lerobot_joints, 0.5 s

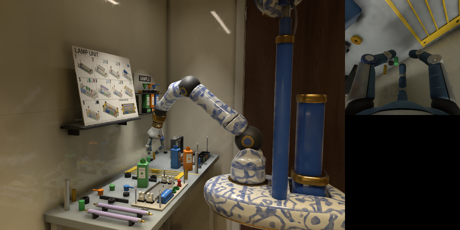R joints 0 45 -40 83 38 48 -67, 612 -250 95, 26 -11 -96, 93 31 21, 33, tips 0 -25 147, 21 13 146, -21 12 147. Torso joints 527. Base. Camera -36 1140 430, 35 -93 -8, -94 -35 0
{"j1.pos": -0.5, "j2.pos": 45.3, "j3.pos": -39.8, "j4.pos": 82.6, "j5.pos": 38.4, "j6.pos": 48.1, "j7.pos": -66.8, "grip.pos": 24, "thumb_x.pos": 0.0, "thumb_y.pos": -24.8, "thumb_z.pos": 146.7, "index_x.pos": 21.2, "index_y.pos": 12.6, "index_z.pos": 146.3, "middle_x.pos": -21.3, "middle_y.pos": 12.4, "middle_z.pos": 146.8, "t1.pos": 527.0, "forward.pos": 0.0, "left.pos": 0.0, "turn_left.pos": 0.0}

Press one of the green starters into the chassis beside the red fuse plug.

{"j1.pos": 10.9, "j2.pos": 56.8, "j3.pos": -34.9, "j4.pos": 64.9, "j5.pos": 39.9, "j6.pos": 46.1, "j7.pos": -73.7, "grip.pos": 23, "thumb_x.pos": 0.0, "thumb_y.pos": -24.2, "thumb_z.pos": 146.7, "index_x.pos": 21.0, "index_y.pos": 12.3, "index_z.pos": 146.3, "middle_x.pos": -21.7, "middle_y.pos": 12.6, "middle_z.pos": 147.0, "t1.pos": 526.9, "forward.pos": 0.0, "left.pos": 0.0, "turn_left.pos": 0.0}
